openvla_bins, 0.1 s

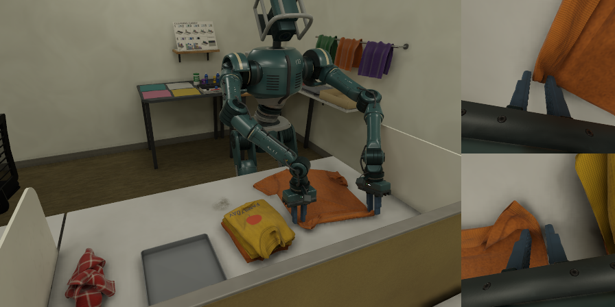R 249 239 1016, 7 93 37, -96 16 -24, 22. L 549 216 1067, 10 97 20, -33 -16 93, 22. Base. Camera 706, 0 -89 -46

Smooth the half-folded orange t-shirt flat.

127 127 127 128 128 128 52 129 129 126 128 128 128 51 128 128 128
